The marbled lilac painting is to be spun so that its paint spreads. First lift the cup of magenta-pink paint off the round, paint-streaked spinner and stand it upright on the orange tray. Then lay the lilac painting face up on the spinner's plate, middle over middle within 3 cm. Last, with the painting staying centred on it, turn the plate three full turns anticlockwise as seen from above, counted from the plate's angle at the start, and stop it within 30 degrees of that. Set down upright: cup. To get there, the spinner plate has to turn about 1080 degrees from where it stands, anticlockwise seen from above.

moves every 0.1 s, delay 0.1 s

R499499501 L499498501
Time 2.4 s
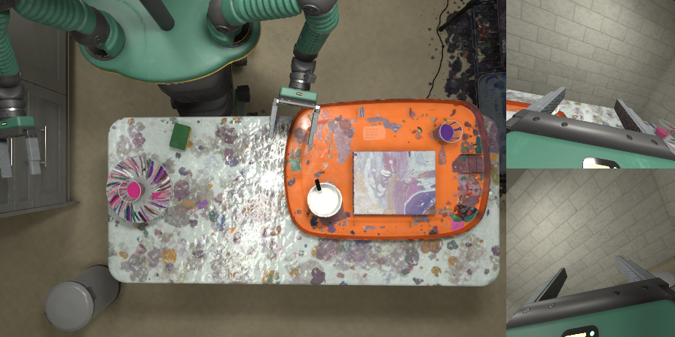C588 R330749248511507401408538493110e360682345 L514787275483507402402494516110e524704350

B497504495
B491514484
B485523474
B484523473
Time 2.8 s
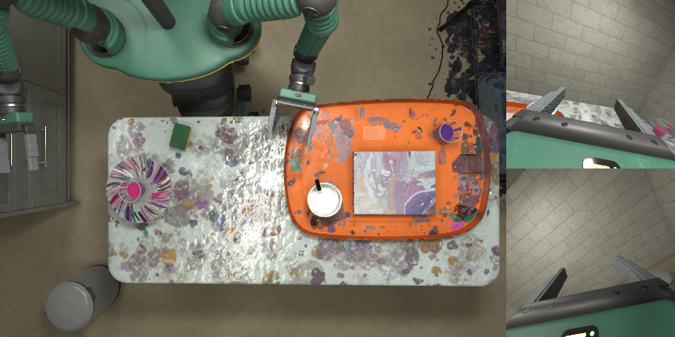C588 R327750253508507401408539496110e361682348 L512786274480507402402494520110e525704350

B490514484
B497509495
B501516500
B501530501
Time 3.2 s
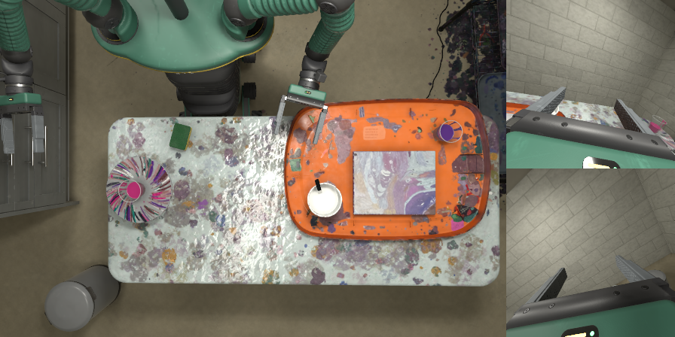C588 R333748263503507400407538500110e367682356 L518787276476506403403493524110e531704349

B501544500
B500553500
B500557500
B500555500
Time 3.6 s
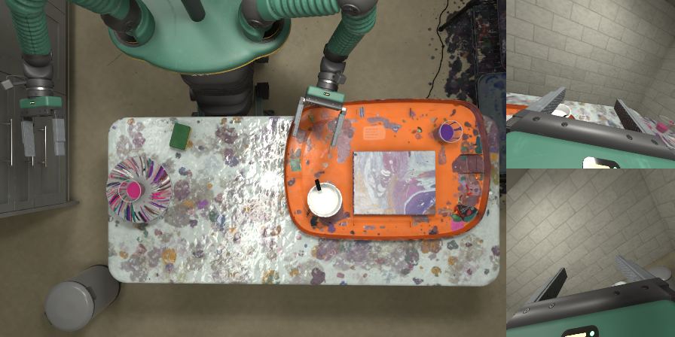C588 R350749262504507400408538499110e386682357 L536786275476507403403494523110e549705349

B500547500
R492502500 B500534500
B500520500
hold
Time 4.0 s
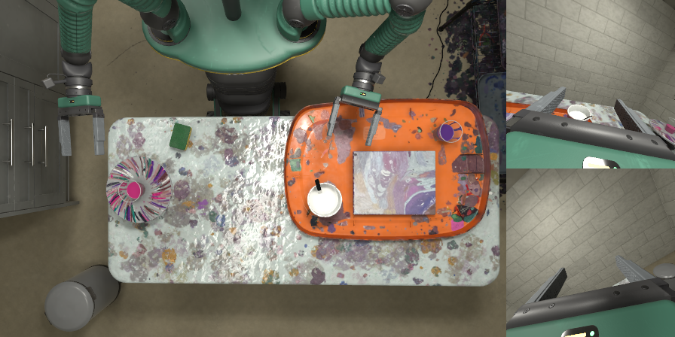C588 R374748262503507400407537500110e406682357 L559788275476507403403492524110e570704350

hold
L494497501
hold
hold
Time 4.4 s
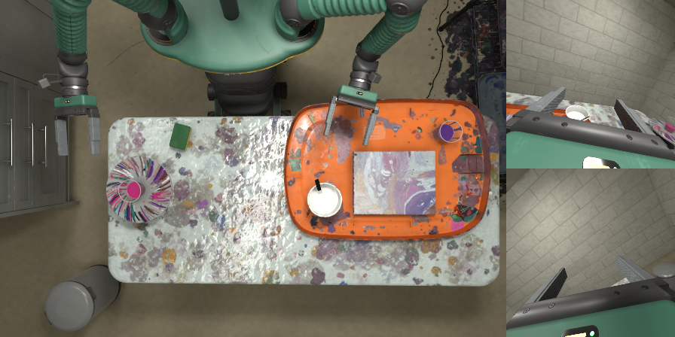C588 R369750263503507400408539500110e406682356 L555786275476507403403494524110e571704349

hold
hold
hold
hold
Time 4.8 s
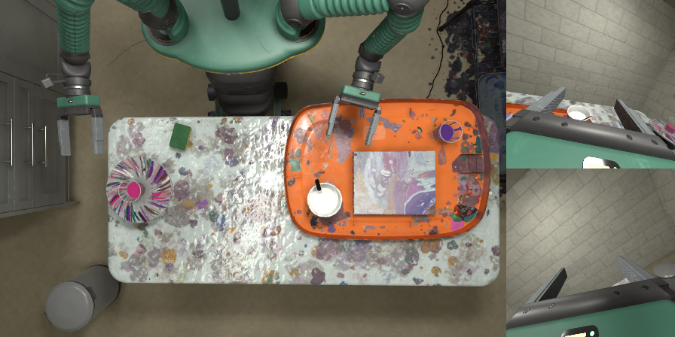C588 R372749263503507400407538500110e408682357 L557787276476507403403493524110e572704350

hold
hold
R498499501
R496500500501502499500
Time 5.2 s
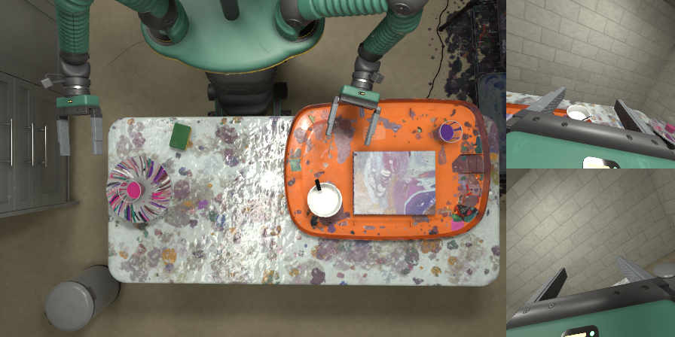C588 R371749263503507400407538500110e408682357 L557787276476507403403493524110e572704350

R491503498502504498500
R486505497502507497500
R480508496503509496500
R475511496505512494500
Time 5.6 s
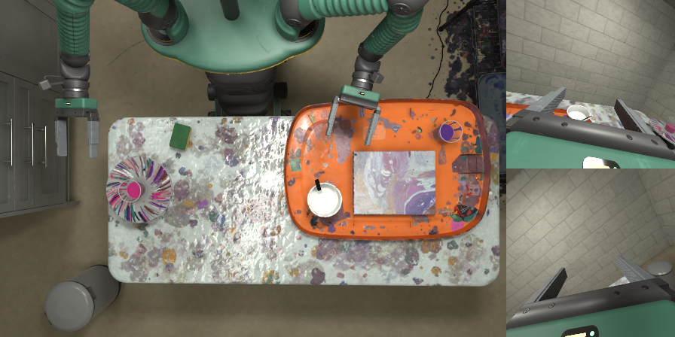C588 R367751261496510401409541508110e408682356 L557787276476507403403493524110e572704350

R472515496506514492500
R470518498507517490500
R469522500508519487500
R472525501508520483500
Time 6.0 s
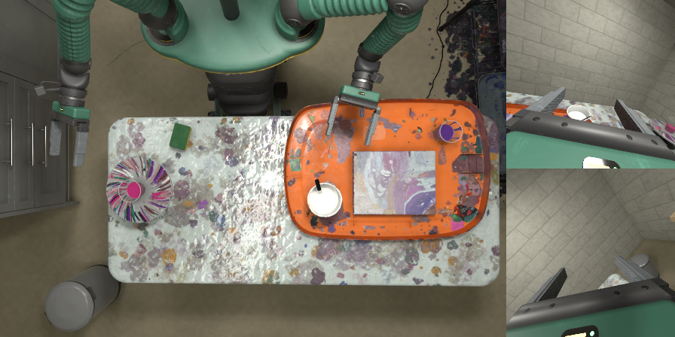C588 R355758259477521405419551531110e407682355 L557787276476507403403493523110e572704350

R481526497506522475500
R496523490501523467500e507500491
R510518485497522461500e509500492
R518515484495522459500e508500494
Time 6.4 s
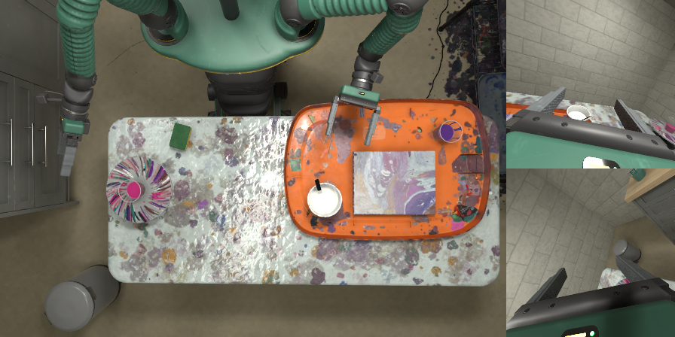C588 R349769256462539417460574554110e408682351 L557787276476507403403494523110e572704350

R515513490493525459500e506500496
R505514499491528459500e503501496
R496514507489531460500e500501495
R492514510487534461500e499501495
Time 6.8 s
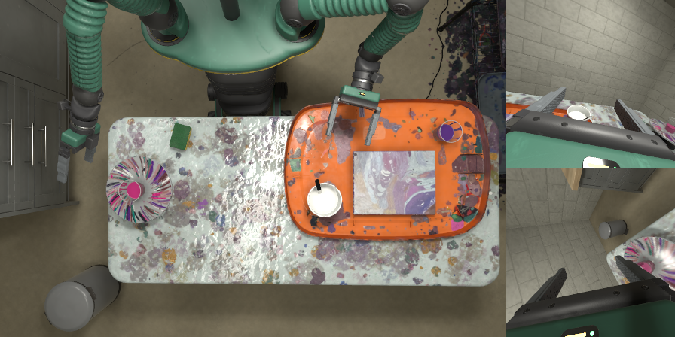C588 R354776252460555426532583545110e410683349 L557787275476507403403493523110e572704350

R492514511487536461500e499501495
R494514511486537461500e499501495
R497514511486538461500e499501495
R500514510486539461500e499502495
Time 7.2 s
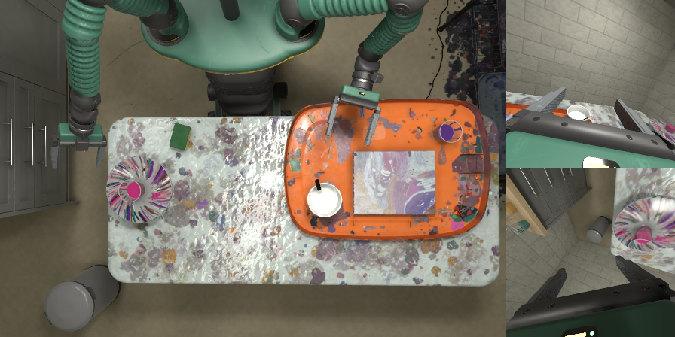C588 R351783257459566437586551496110e410683347 L557787276476507403403493523110e572704350

R503513508486540462500
R505512507486541463500
R508511506486542463500
R510510505487541464500e499501494
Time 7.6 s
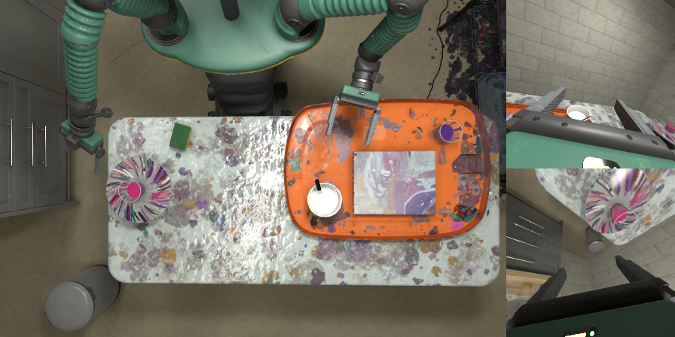C588 R353789260464576446578493438110e409684345 L557787276476507403403494523110e572704350

R512509503488540465500e498501495
R513508502489540466500e499502495
R515506500490540468500e500502495
R515504499491538469500
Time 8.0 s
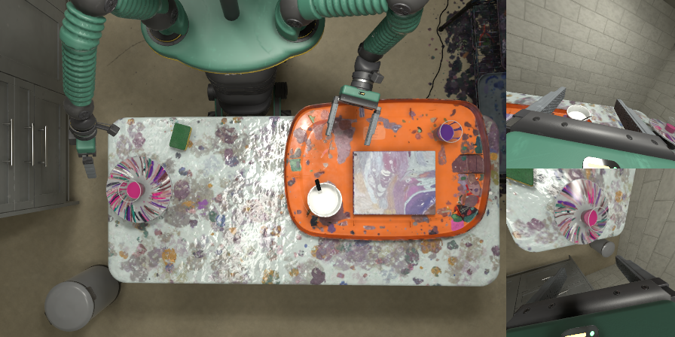C588 R359793260474584451514453413110e409684342 L557787276476507403403493524110e572704350

R516502497492536470500
R516501496493535472500
R516500496495533474500
R515499495496530475500
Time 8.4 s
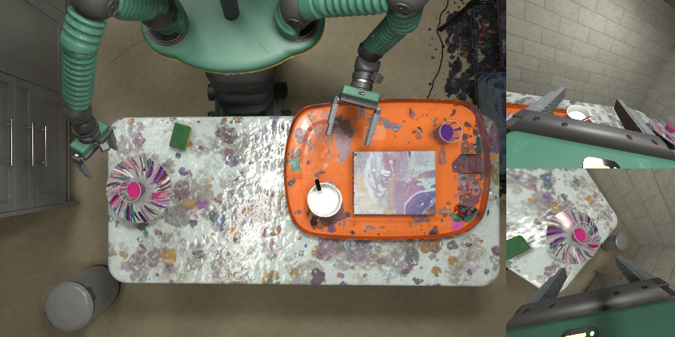C588 R366795259486587453447453429110e410685340 L557787276476507403403493523110e572704350

R514498494496528477500
R513497495496525479500
R512496495497522481500
R511496495498520483500e497501499
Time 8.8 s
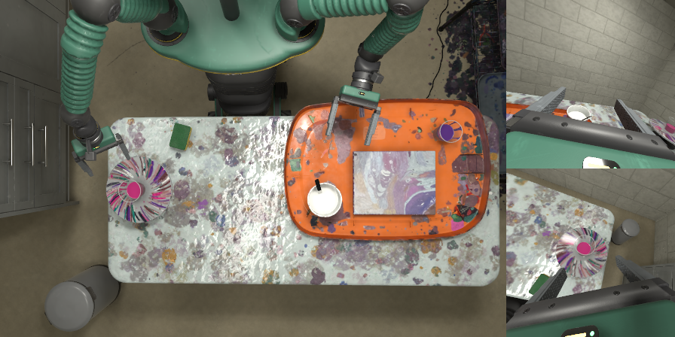C588 R372794256496588452411475461110e410685339 L557787275476507403403493524110e572704350

R509497496499517485500
R507497497499514488500
R506497497499510491500
R504497498499508493500
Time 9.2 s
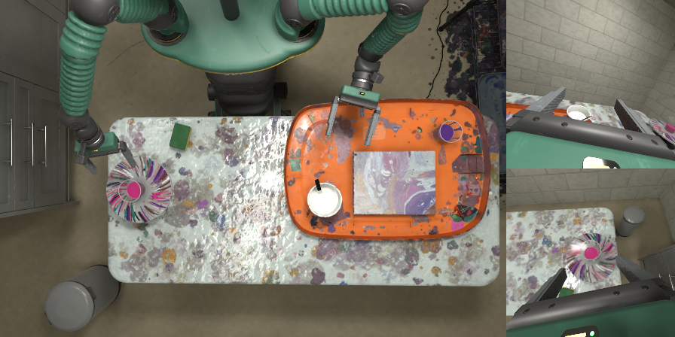C588 R377793254503587451401494484110e410686338 L557787276476507403403493524110e572704350

R503498499500505495500
R501498500
hold
hold
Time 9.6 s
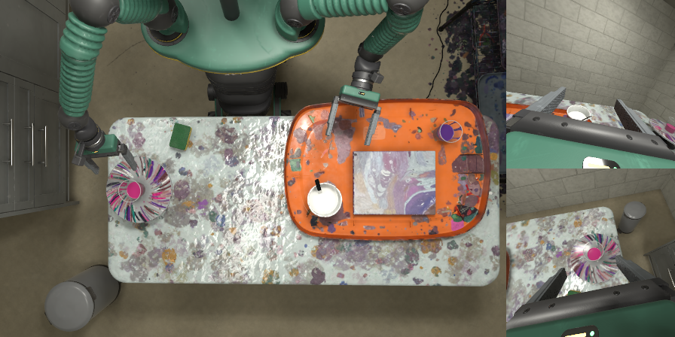C588 R378793253505587451400500490110e410686338 L557787275476507403403493524110e572704350

hold
hold
R500498502
hold
R499498502
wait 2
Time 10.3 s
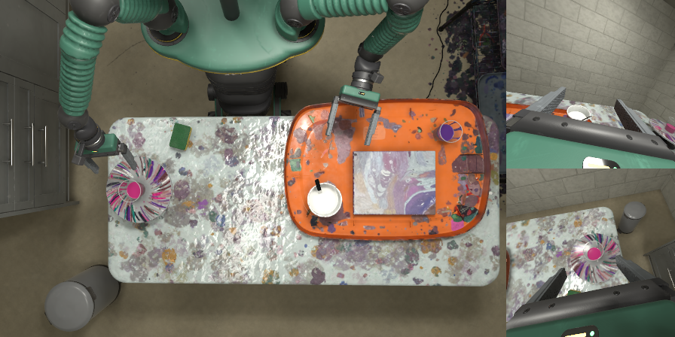C588 R378792253505587451401500490110e410686338 L557787276476507403403493524110e572704350

hold
R499514494500500500480
R498528486
R497534483
R496534483499501500500
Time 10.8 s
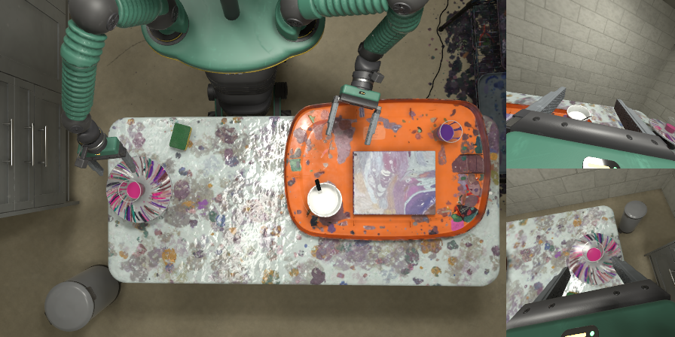C588 R378798251505587451401500490090e408688332 L557787276476507403403493523110e572704350

R497534484
R497531485
R498518491
hold
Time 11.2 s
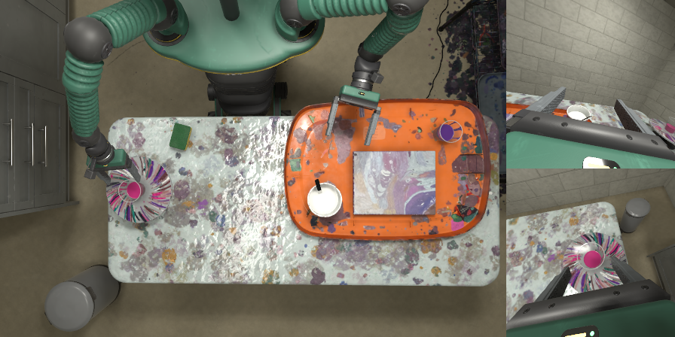C588 R376814243505587451400500491090e401696321 L557787276476507403403493524110e572704350

hold
R500498502
hold
R500502499
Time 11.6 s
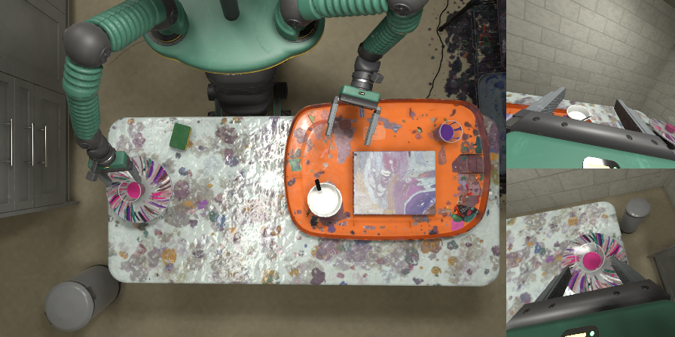C588 R376815242504587450400500491090e400697320 L557787276476507403403493524110e572704350

R501515492
R502528484500499499500
R502534480
R501533481
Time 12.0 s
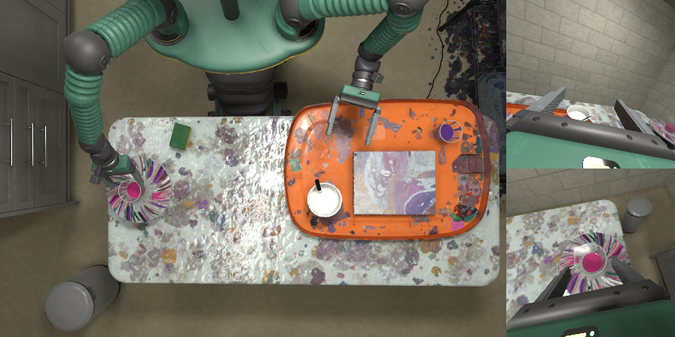C588 R377822239505587450400500490090e398702315 L557787276476507403403493523110e572704350

R500527484
R501520488
R501510494
R500502499
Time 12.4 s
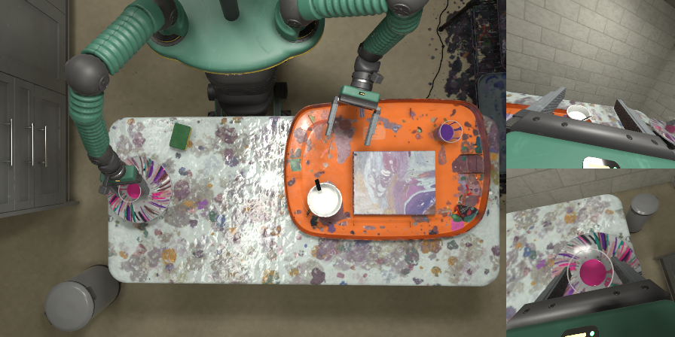C588 R378835231506587451401501490090e393713307 L557787275476507403403494524110e572704350

hold
hold
R499498501499500500497 L500499501500500500497
hold
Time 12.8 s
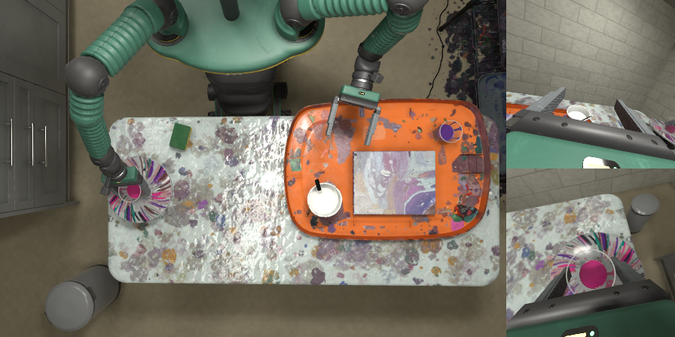C588 R378836231506587450401501490090e393713307 L557787276476507403403494524110e572704350

R500499501500500500497 L500498501500500500497
hold
R500499501500500500497 L500499501500500500497
L499499501
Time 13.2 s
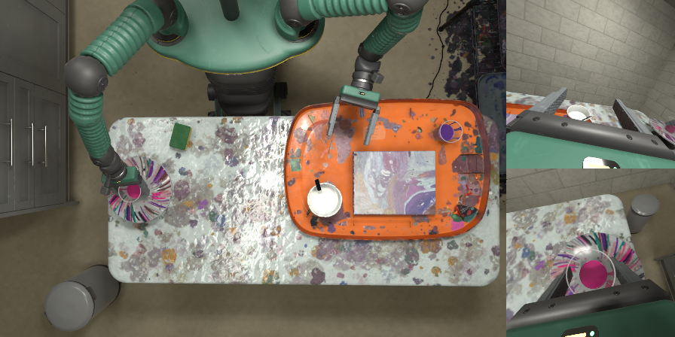C588 R378836231506586450401501490084e392713307 L557787275476507403403493523104e572704350

R500498501500500500497 L499498501500500500497
hold
R500499501500500500497 L500499501500500500497
hold
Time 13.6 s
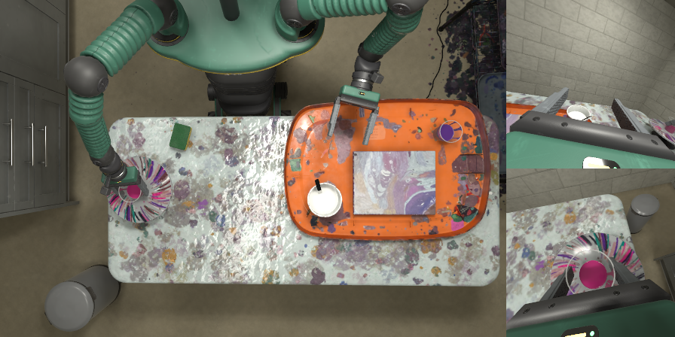C588 R378835231506586450401501490078e392713307 L557787275476507403403493523098e572704350

R499499501500500500497 L500499501499500500497
hold
L499498501500500500500
Re491501504
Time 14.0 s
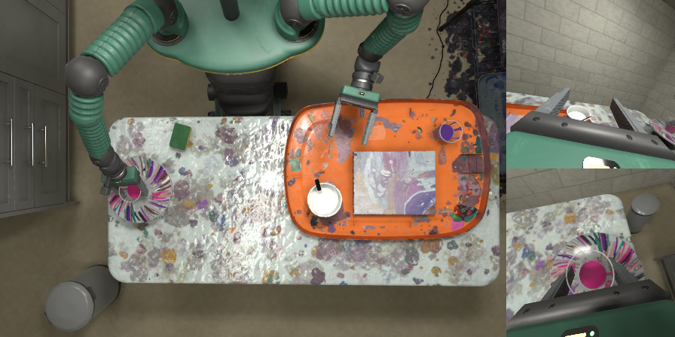C588 R378835231506587450401501490075e392713307 L557787275476506403403493524092e572705350

Re484501507
Re485501507
R503487501
R508472502 L500499501
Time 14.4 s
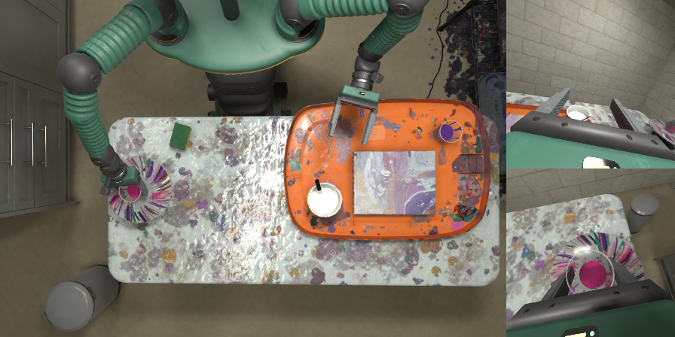C588 R378835231506587450401501490075e387714309 L557787276476507403403493524092e572704350

R520466505500498500500
R532470508500496500500
R542481510500494500500
R549492511500493500500
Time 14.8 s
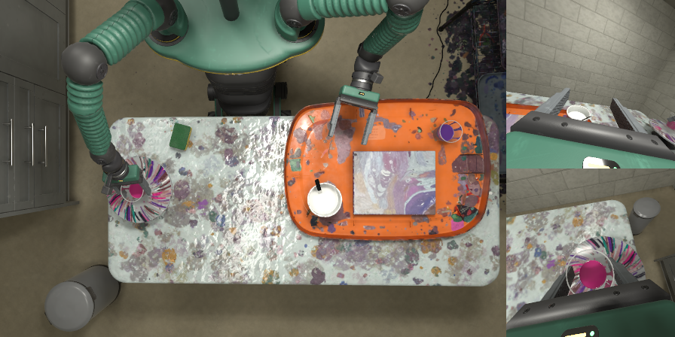C588 R385824232507587450401501487075e397704313 L557787275476507403403493523092e572704350

R552498512500492500500
R553500513500491500500
R554500513500491500500
R553500513500491500500
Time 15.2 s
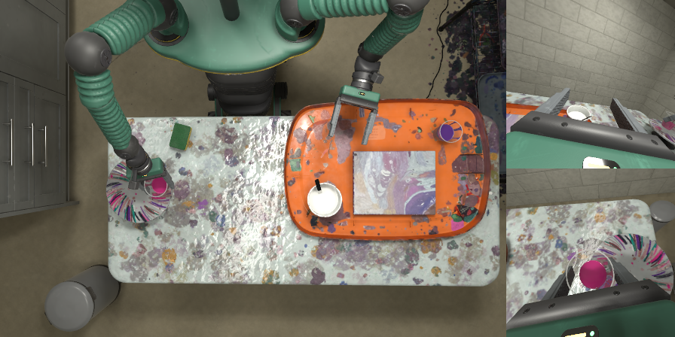C588 R408822237512587451403500476075e399700317 L557787275476507403403493524092e572704350

R553500513500491499500e495504498
R553500512500491499500e500505495
R553501513500491499500e506505492
R554501513500491499500
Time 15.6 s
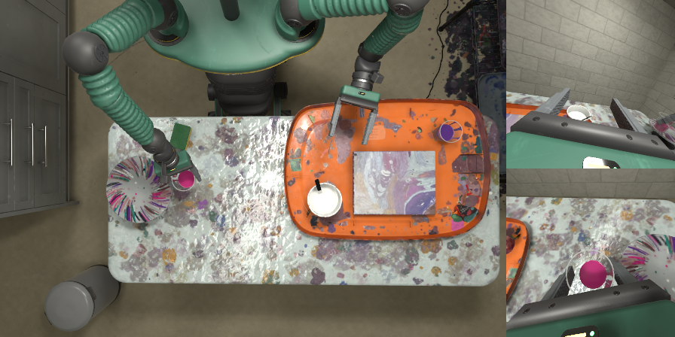C588 R431823242518587453407500463075e398701316 L557787275476507403403493524092e572704350

R553500513500491500500
R553499513500491500500
R553499513500491499500 L504505502501498505500
R553499513500491499500 L510513502503496512500
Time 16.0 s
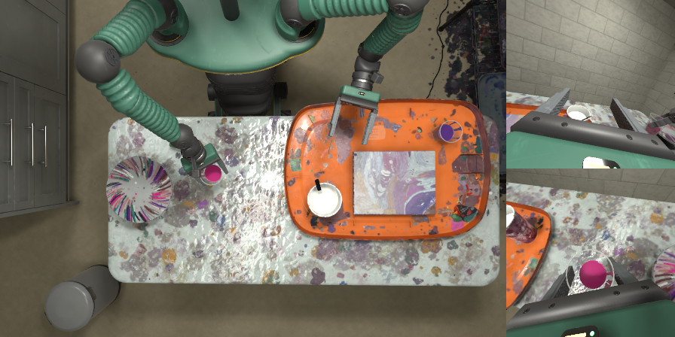C588 R455824247524587456413500451075e405703312 L557787275476507403403493523092e572704350

R552500512500491500500 L513518501504495517500
R552500513500491500500 L514519501504494518500
R553499513500491500500 L514519502504494517500
R552499513499491499500 L514519502504495517500
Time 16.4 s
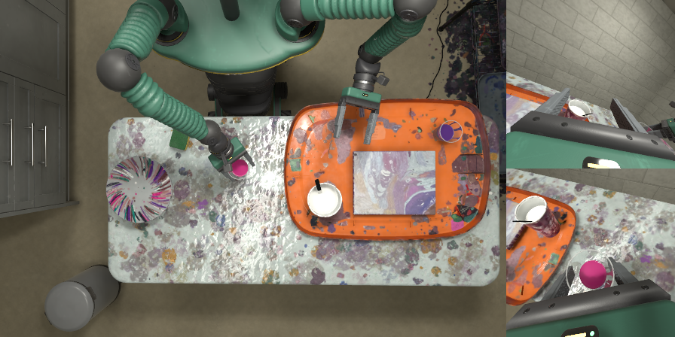C588 R478825253530587460420500440075e416705308 L562794276481507402406471516092e579712349

R552499513499491499500e525512491 L514519502505495517500
R552499513500492500500e526513492 L513519502505494517500
R552499513500492500500e527514492 L513519502504494517500
R552499513500491499500e526516492 L513520502504494517500
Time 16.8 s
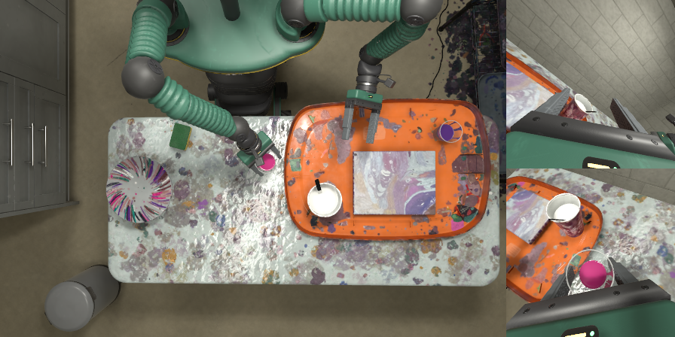C588 R501825258534587464429499430075e428709305 L569804276487509401416446506092e584720350

R552499512500491499500 L514520502505494517500
R551499512500491500500 L513519502505494517500
R550502513499491500500 L513519502504494517500
R547508512499492499500 L513519502504494517500
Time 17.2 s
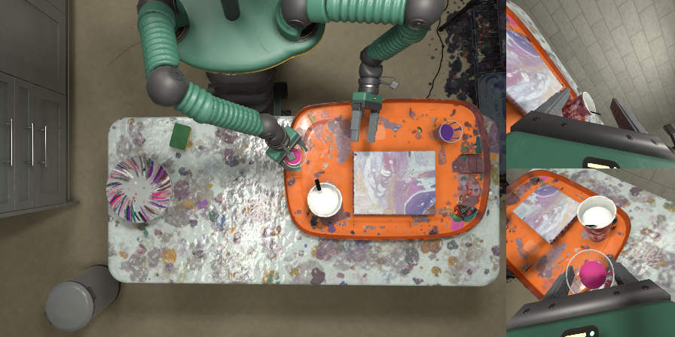C588 R525826263539587470439500421075e439717301 L575813276493513401433426495092e588727351

R541516511500494499500 L513519502505494517500
R533524508500496499500 L513520502505495517500
R524531506499497499500 L513520502504495517500
R515536504 L513520502504494517500
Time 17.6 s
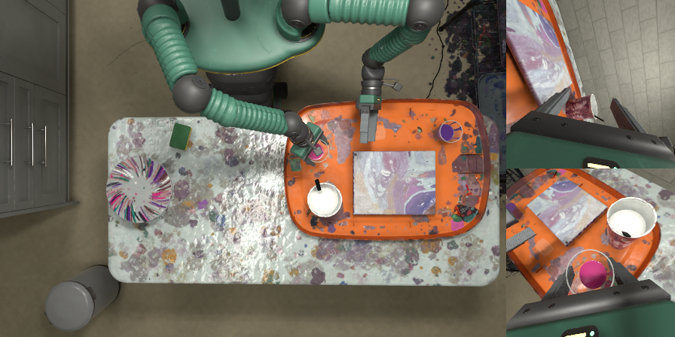C588 R543833268542587474447500415075e451729299 L581822277497517402456412486092e591733352

R509538503 L513519502504494517500
R506537502 L512519503505494517500
R504529501e508529498 L512519503505494517500
R500518500e502523496 L513519502505494517500
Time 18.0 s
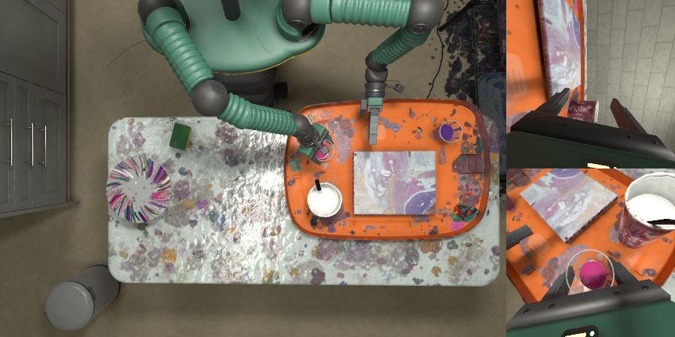C588 R549850269542587474448499415075e460742300 L587832277500523403482404478092e593738353

R498508500e499513497 L509513501503496512500
Re500505499 L503504501501498505500
hold
R498501501
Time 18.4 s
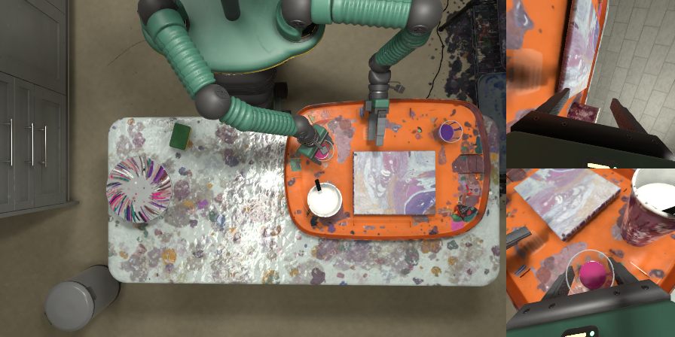C588 R550855269543586473448499415075e460748298 L592838278501527404501404473092e594742353

hold
hold
L499498501
L499497501
L499497501
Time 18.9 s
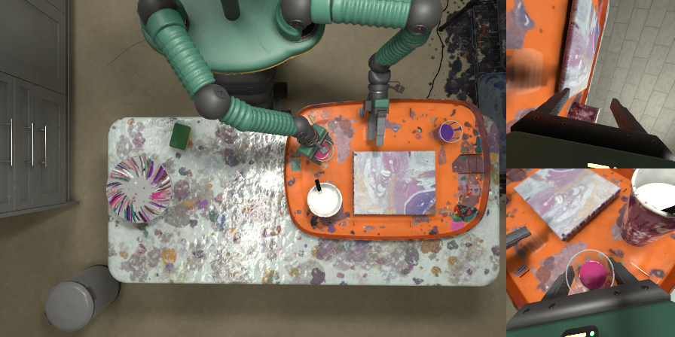C588 R550855269543586473448500415075e460748298 L591838278502527404501404473092e593742353

hold
hold
R498501501500500500515
hold
hold
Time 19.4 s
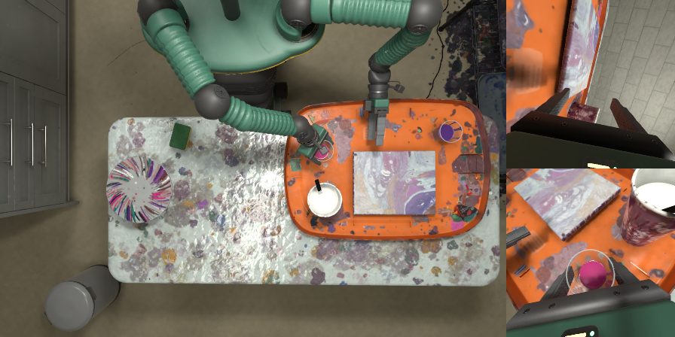C588 R550856269543586473448500415084e460748298 L591838278502527404501404473092e593741353

hold
R497492502
R491476506
R483461509
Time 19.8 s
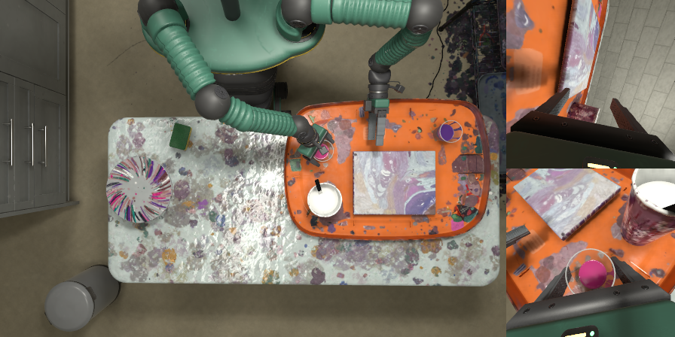C588 R549855269543586473448500415090e459747298 L591838278502527404501404473092e593741353

R477456508500501500500
R470461502
R460473492500503501500
R453482485501504501500
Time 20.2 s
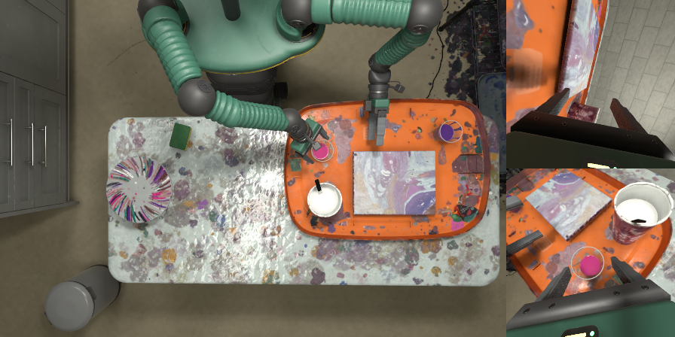C588 R540839271543586472447499415090e450731298 L591838278501527404501404473092e593741353

R450485482501504500500
R449486481500504500500 L499502500499500500500
R450486482500505500500 L498513498494501500500
R450486482500505500500 L497523495490501500500
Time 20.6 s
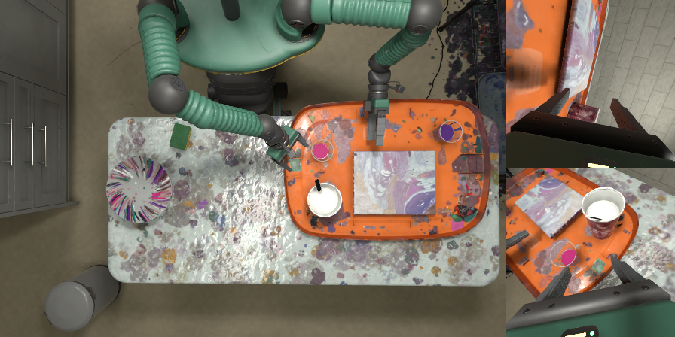C588 R520832263541586470442499419090e435720298 L591838278501527404501404473092e594742353

R451487482500504501500 L497527494490500500500
R451487482501504501500 L497524495492500499500
R450486482501504500500 L498518496495500499500
R456488484500504500500 L498511497
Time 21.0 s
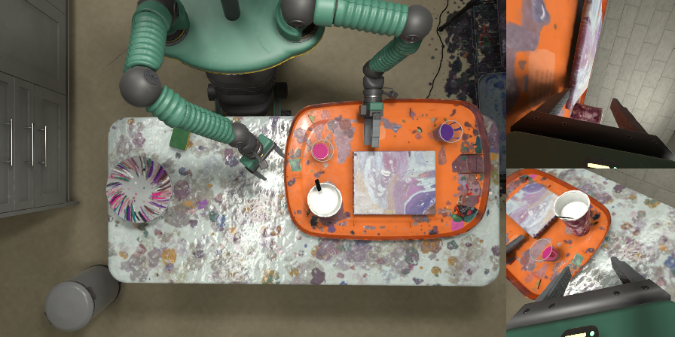C588 R499826255538587468436499423090e422713301 L591849275500513401500401487092e595763354

R475493492 L499505499
R492497498
L500500501
hold
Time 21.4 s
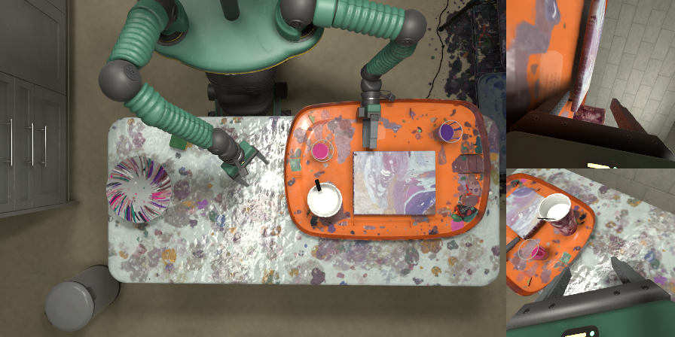C588 R487823250537586467434500425090e413710304 L590852274500511401499401489091e595768354

hold
L500499497
L500498493
L499498486
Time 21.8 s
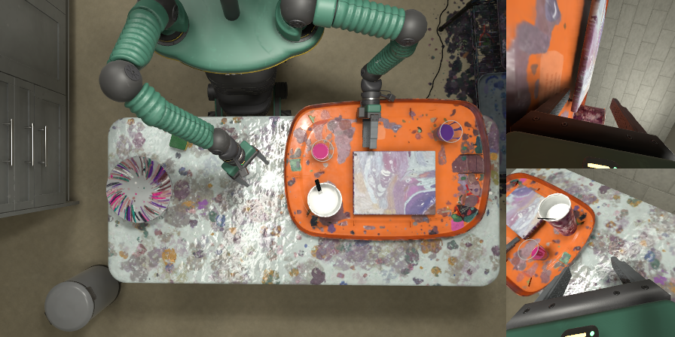C588 R487823250537587466434499425090e414710303 L590852274500511401500401489091e595767353

L499498482e497500486
L499498482e497502487
L499498485
L499498491
